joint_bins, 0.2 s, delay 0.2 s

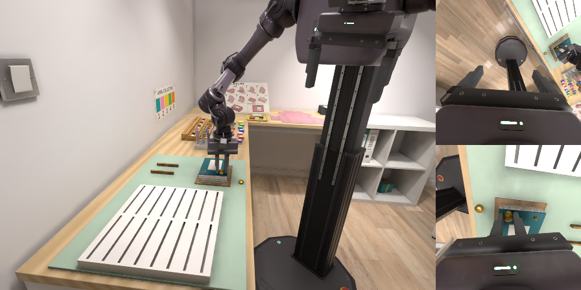R joints 11 44 -43 95 -67 -47 -129, 342 -232 67, -1 -1 -100, 83 -55 0, 21. L joints 121 45 -115 117 -76 28 159, 397 162 422, -15 -10 -98, -1 -99 10, 110. Torso joints 918. Base. Camera 839 348 465, -59 -72 -36, -78 63 3

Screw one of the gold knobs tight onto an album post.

114 116 154 126 120 116 203 0 128 128 128 128 128 128 128 255 127 128 128 128
